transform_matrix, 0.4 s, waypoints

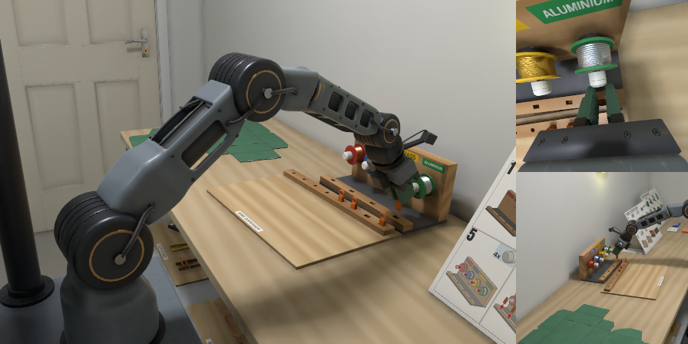R 713 103 883, 52 2 -85, 4 -100 0, 15. Base. Camera -4 -639 1314, 40 84 -37, 90 -43 2
matrix: 0.853 0.045 0.520 0.713 0.038 -0.999 0.024 0.103 0.521 -0.001 -0.854 0.883; gripper: 0.015
base: 0.000 0.000 0.000

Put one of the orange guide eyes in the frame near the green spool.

matrix: 0.849 0.036 0.527 0.709 0.021 -0.999 0.035 0.104 0.528 -0.019 -0.849 0.874; gripper: 0.000
